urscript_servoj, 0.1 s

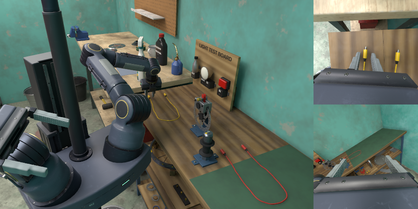R joints -18 -46 -16 131 29 47 131, 284 -174 355, 66 69 -29, 64 -72 -26, 110. L joints 5 -67 -80 110 -96 70 89, -232 545 25, -35 19 -92, 47 88 0, 30. Torso joints 493. Base. Camera 711 -287 664, -63 60 -49, 69 73 0
servoj([-0.3108, -0.8069, -0.2744, 2.2913, 0.5117, 0.8191, 2.2878]) # right
rq_move(0) # right
servoj([0.0811, -1.1669, -1.3954, 1.9248, -1.6707, 1.2143, 1.5560]) # left
rq_move(186) # left
set_torso([0.493])
set_base([0.000, 0.000, 0.0000])

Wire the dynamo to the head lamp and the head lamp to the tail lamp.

servoj([0.0772, -1.1709, -1.4032, 1.9256, -1.6785, 1.2102, 1.5604]) # left
set_base([0.000, 0.000, -0.0001])
